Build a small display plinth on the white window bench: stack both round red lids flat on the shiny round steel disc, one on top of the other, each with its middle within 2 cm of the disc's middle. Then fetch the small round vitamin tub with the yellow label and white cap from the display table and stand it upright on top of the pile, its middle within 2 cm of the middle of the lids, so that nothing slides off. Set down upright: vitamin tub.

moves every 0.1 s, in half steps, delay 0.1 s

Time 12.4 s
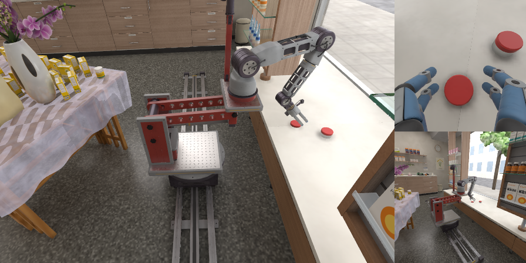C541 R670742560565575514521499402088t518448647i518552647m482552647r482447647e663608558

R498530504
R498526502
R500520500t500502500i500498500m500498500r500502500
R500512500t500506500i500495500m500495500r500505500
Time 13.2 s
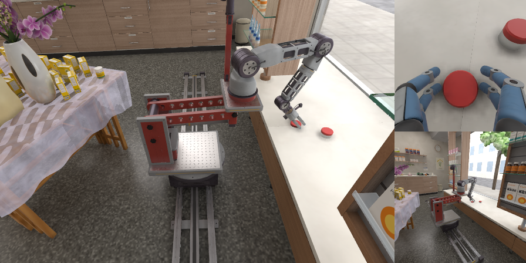C541 R669749560564576514521500402073t518456647i518545647m482545647r482455647e664615559

Rt500497500i500498500
Rt500502500
Rt500505500
Rt500505500
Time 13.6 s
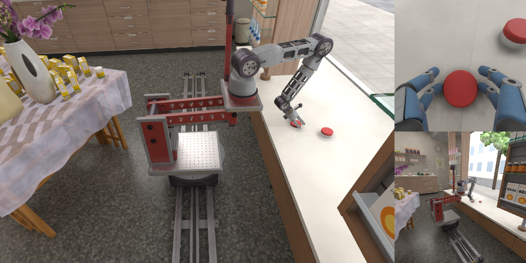C541 R669749560564576514521500402070t518455647i518541647m482544647r482456647e664615559

Ri500494500m500494500r500506500
Rt500509499i500484498m500484498r500517498
R500496500t500515498i500476495m500475496r500525496
R502482500t500499500i500505500m500498500r500503500
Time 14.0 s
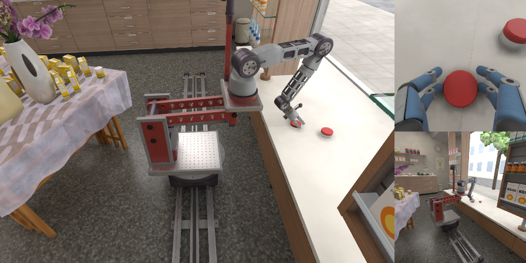C541 R669749560564576514521500402059t518460646i518535646m482543647r482457647e664615559

R504466496t500494501m500498500
R515450489500504500500m500497500
R528440478500506500500r500504500
R549440463500512500500m500495500
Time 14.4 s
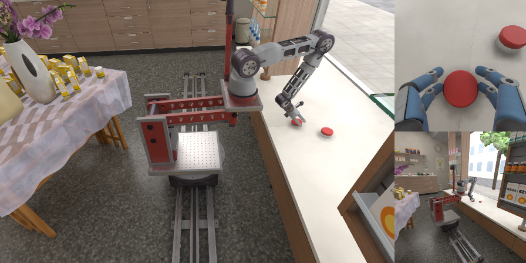C541 R670743560564576514520500402061t518460647i518538646m482543646r482457647e663608558

R564448450500514500500r500505500
R572464445500516500500m500494500r500506500
R570478443500514500500
R566490449500512500500m500493500r500507500
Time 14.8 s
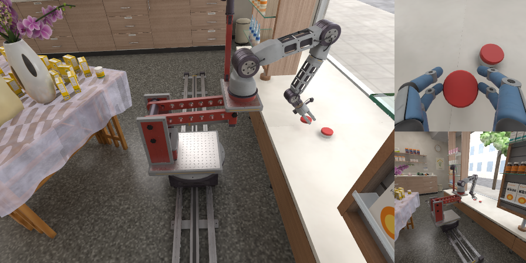C541 R682733551565575508512500401064t518460647i518540646m482543647r482457647e661594548

R557494454498512500500
R549498461498510500500m500492500
R541500467500508500500r500508499
R532500474m500491500
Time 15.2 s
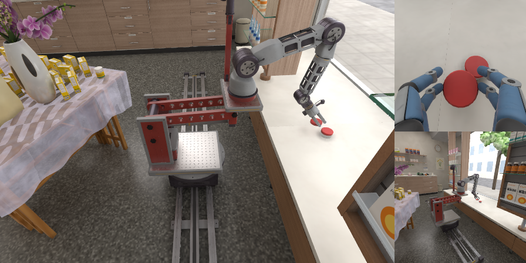C541 R694732541566575502504500400064t518460647i518540646m482543647r482457647e661591540

R523500482500504500500r500509499
R513500491m500490499
Rr500509499
R500500500r500510499
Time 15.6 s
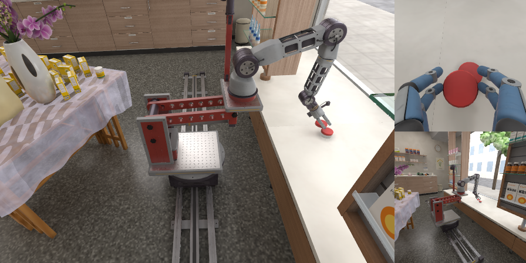C541 R699732537566575501501500400064t518460647i518540646m482542647r482457647e661590537

Rm500490499
Rm500489499r500511499
hold
R506502496r500512499
R519504487500502500500m500488499
R532508478500504500500r500513499
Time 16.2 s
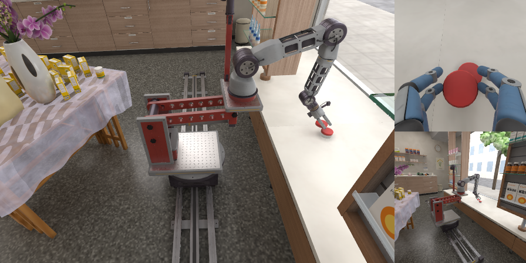C541 R700732537566575500501500400064t518460647i518540646m482542647r482457647e661590536

R540510473500506500500
R540516473500506500500m500487498
R534520478500506500500r500514499
R521526487
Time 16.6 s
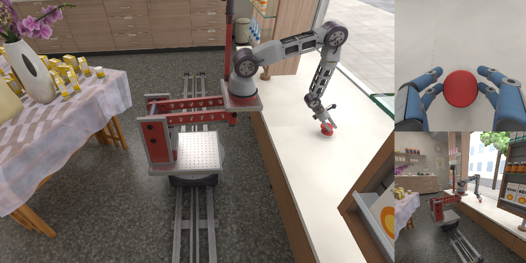C541 R707735531566576498497500400064t518460647i518540646m482542647r482457647e662593533

R509526493m500486499
R502520496r500515499
R500512498
Rt500496500i500504500m500490499r500511499
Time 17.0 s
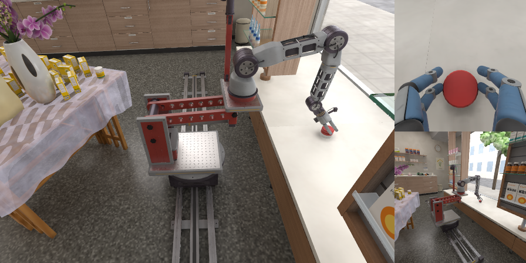C541 R709739530565576497496500400064t518460647i518540646m482542647r482458647e663598532

R500502500t500492500i500508501m500494500r500507500
R500502500t500490500i500511500m500499500r500502500
Rt500491500i500509500m500502500r500499500
Rm500503500r500497500
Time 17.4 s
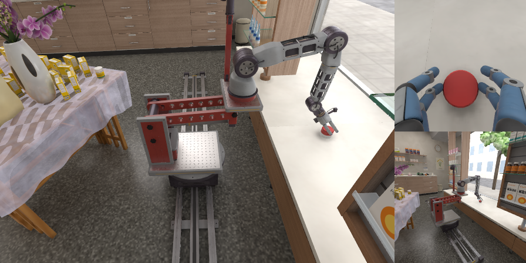C541 R709740530566576497496500400081t518451647i518548647m482543647r482457647e663598532

Rm500504500r500496500
Rm500505500r500494500
Rm500506500r500493500
Rm500505500
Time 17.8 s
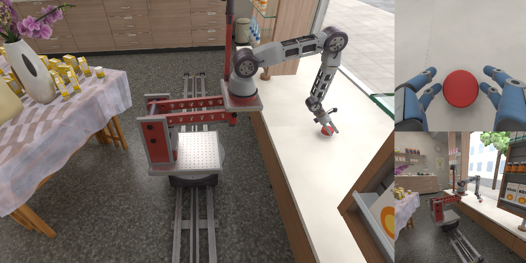C541 R709740530565576497496500400088t518447647i518552647m482548647r482452647e663598532

Rr500496500
R500496500m500502500
R500482500
R500462500
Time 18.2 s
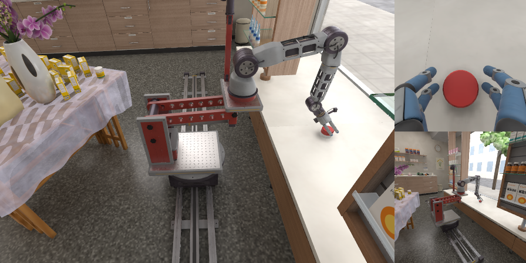C541 R709739530566576497496500400088t518447647i518552647m482552647r482448647e663597532

R494442494500502500500
R485428481500504500500
R467426457500508502500
R452432436500514502500
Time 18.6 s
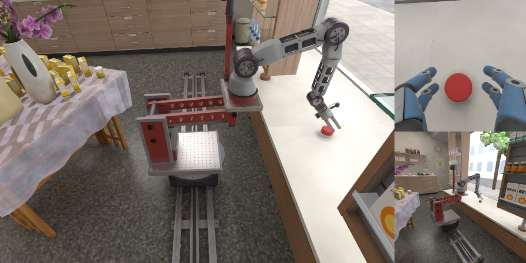C541 R708727527566575496494500400088t518447647i518552647m482552647r482448647e660588531

R441440424500518502500
R438442417500518502500t500503500i500498500m500499500r500501500
R436444415502520504500t500506500i500495500m500496500r500504500
R436444415502520504500r500508500
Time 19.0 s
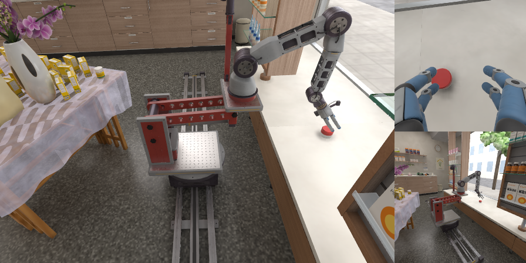C541 R696715512563576489483500402086t518449647i518551647m482552647r482448647e653574521

R436444417500522502500i500495500m500495500r500504500
R436444417500522502500i500495500m500495500r500504500
R436446417500522502500t500501500m500495500r500504500
R436446415500524500500t500502500i500497500m500496500
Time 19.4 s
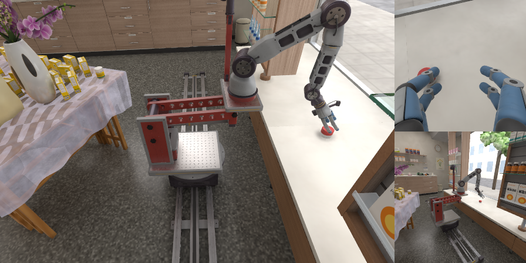C541 R681702493559578479466501406075t518453647i518545647m482545647r482454647e639559507

R434446415500524500500t500503500
R434446415500524502500t500503500
R436446415498524502500i500495500m500495500r500504500
R436446415498526500500t500506499i500489499m500489499r500511499
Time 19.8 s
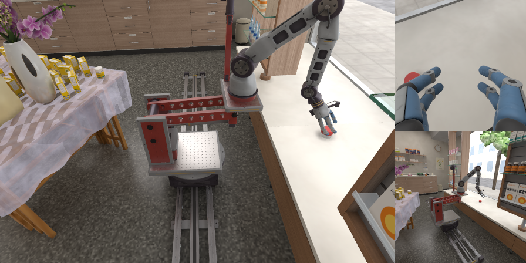C541 R669693478556578471453501412071t518456647i518543647m482543647r482457647e628551501

R434446415500526500500t500501500i500501500m500501500r500500499
R434448415500526500500i500504500m500504500r500497500
R434448417498526500500
R430450417498526500500
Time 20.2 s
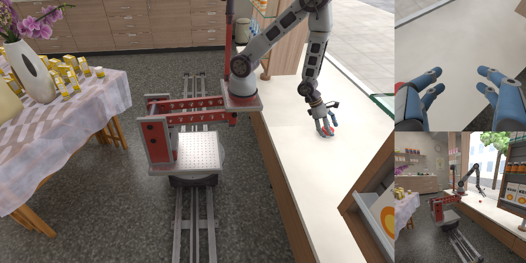C541 R656682460550577461438501421067t518458647i518541647m482542647r482459646e613542496

R426450420498526500500
R423452422498526500500r500499500
R419452428498528500500
R415452430498528500500
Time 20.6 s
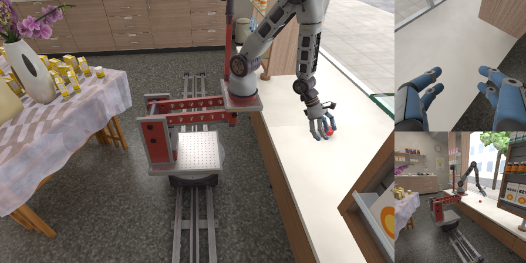C541 R641672444543577452425500433069t518458647i518543646m482543647r482458647e598535495

R410454435498528500500
R408456437498526500500
R406458441498526500500
R404458441498528500500
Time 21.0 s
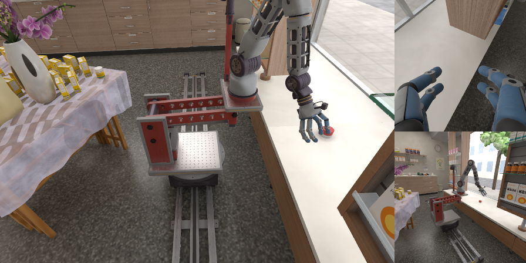C541 R623663431534576445414500448069t518458647i518543646m482543647r482457647e584529497

R404460443498528500500
R402460443498528500500
R402462445498526500500
R400464443498526500500
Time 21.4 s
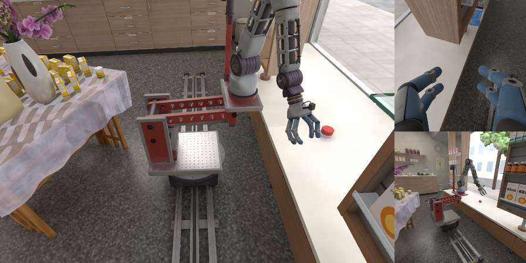C541 R603655420523575438406501465069t518458647i518543646m482543647r482457647e574526500

R400466443498526502500
R400468443498526502500
R400470443496526500500
R398472440496524500500
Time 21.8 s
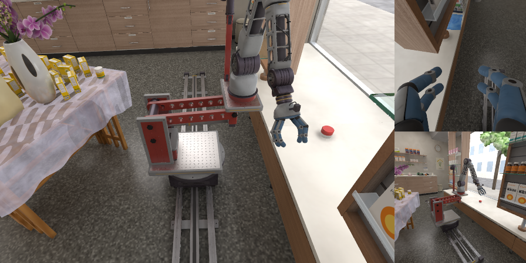C541 R580648406511574434401501484069t518458647i518543646m482543647r482457647e565524502

R398474442496524500500
R398474442496524502500
R398476442496522502500
R396478440496522502500
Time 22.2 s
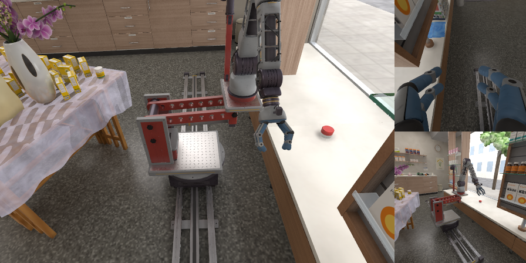C541 R560642395500573431400500500069t518458647i518543646m482543647r482457647e560525499

R394482440496520500500
R396484440496520500500
R394486442494518502500
R396488440494518502500
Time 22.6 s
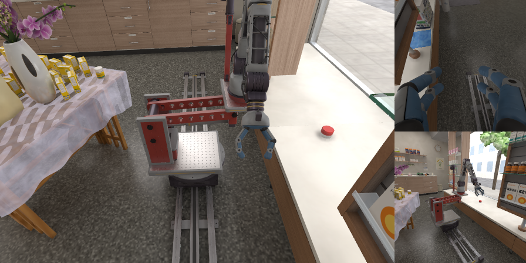C541 R542639384492571430401501512069t518458647i518543646m482543647r482457647e556527494

R394490442496516502500
R398492442496516502500
R402494445494514502500
R409498449494512502500
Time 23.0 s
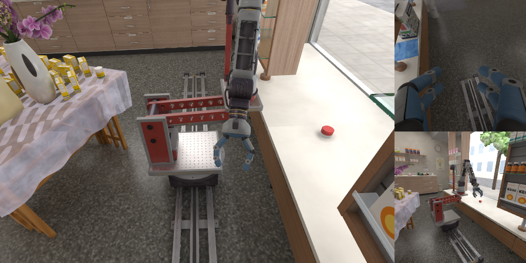C541 R521638372484569429403500523069t518458647i518543646m482543647r482457647e549532486

R417498456496512502500
R429500463496510502500
R440498468496508502500
R448500472498506502500
